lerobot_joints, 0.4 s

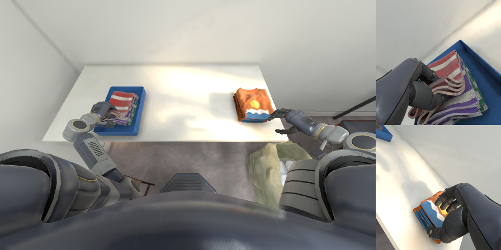R joints -56 -53 90 106 103 -64 -59, 358 -387 176, 32 19 -93, 81 46 38, 45, tips 15 17 124, 21 77 126, 4 76 125, -12 76 122, -28 79 109. L joints 60 7 -18 98 42 -62 -46, 479 401 90, 36 0 -93, -93 0 -36, 6, tips 15 -32 125, 22 -54 126, 4 -53 126, -13 -49 122, -27 -49 109. Torso joints 624. Base. Head 0 62. Camera 96 -1 666, 47 0 -88, 0 -100 0
{"right_j1.pos": -55.5, "right_j2.pos": -52.9, "right_j3.pos": 90.5, "right_j4.pos": 105.6, "right_j5.pos": 102.7, "right_j6.pos": -64.4, "right_j7.pos": -59.2, "right_grip.pos": 47, "right_thumb_x.pos": 14.9, "right_thumb_y.pos": 17.0, "right_thumb_z.pos": 124.5, "right_index_x.pos": 21.1, "right_index_y.pos": 76.8, "right_index_z.pos": 125.7, "right_middle_x.pos": 3.7, "right_middle_y.pos": 76.5, "right_middle_z.pos": 125.4, "right_ring_x.pos": -12.4, "right_ring_y.pos": 76.3, "right_ring_z.pos": 121.6, "right_little_x.pos": -27.6, "right_little_y.pos": 78.9, "right_little_z.pos": 109.2, "left_j1.pos": 59.6, "left_j2.pos": 7.2, "left_j3.pos": -17.7, "left_j4.pos": 98.5, "left_j5.pos": 41.9, "left_j6.pos": -61.6, "left_j7.pos": -46.3, "left_grip.pos": 6, "left_thumb_x.pos": 14.6, "left_thumb_y.pos": -32.4, "left_thumb_z.pos": 125.5, "left_index_x.pos": 21.7, "left_index_y.pos": -53.8, "left_index_z.pos": 126.2, "left_middle_x.pos": 3.6, "left_middle_y.pos": -52.6, "left_middle_z.pos": 125.8, "left_ring_x.pos": -12.8, "left_ring_y.pos": -49.1, "left_ring_z.pos": 122.1, "left_little_x.pos": -27.3, "left_little_y.pos": -49.1, "left_little_z.pos": 109.5, "t1.pos": 623.8, "forward.pos": 0.0, "left.pos": 0.0, "turn_left.pos": 0.0, "pan.pos": -0.1, "tilt.pos": 61.9}

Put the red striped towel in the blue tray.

{"right_j1.pos": -55.5, "right_j2.pos": -52.9, "right_j3.pos": 90.5, "right_j4.pos": 105.6, "right_j5.pos": 102.7, "right_j6.pos": -64.4, "right_j7.pos": -59.2, "right_grip.pos": 47, "right_thumb_x.pos": 14.9, "right_thumb_y.pos": 16.7, "right_thumb_z.pos": 124.8, "right_index_x.pos": 21.1, "right_index_y.pos": 76.8, "right_index_z.pos": 125.9, "right_middle_x.pos": 3.9, "right_middle_y.pos": 75.7, "right_middle_z.pos": 125.1, "right_ring_x.pos": -12.4, "right_ring_y.pos": 76.5, "right_ring_z.pos": 121.6, "right_little_x.pos": -27.6, "right_little_y.pos": 78.1, "right_little_z.pos": 109.3, "left_j1.pos": 59.6, "left_j2.pos": 7.8, "left_j3.pos": -17.8, "left_j4.pos": 99.6, "left_j5.pos": 39.6, "left_j6.pos": -64.5, "left_j7.pos": -44.3, "left_grip.pos": 47, "left_thumb_x.pos": 14.8, "left_thumb_y.pos": -14.9, "left_thumb_z.pos": 124.2, "left_index_x.pos": 21.1, "left_index_y.pos": -79.7, "left_index_z.pos": 125.4, "left_middle_x.pos": 4.5, "left_middle_y.pos": -75.1, "left_middle_z.pos": 125.3, "left_ring_x.pos": -12.6, "left_ring_y.pos": -73.2, "left_ring_z.pos": 121.6, "left_little_x.pos": -28.3, "left_little_y.pos": -77.0, "left_little_z.pos": 109.6, "t1.pos": 623.8, "forward.pos": 0.0, "left.pos": 0.0, "turn_left.pos": 0.0, "pan.pos": -0.1, "tilt.pos": 61.9}
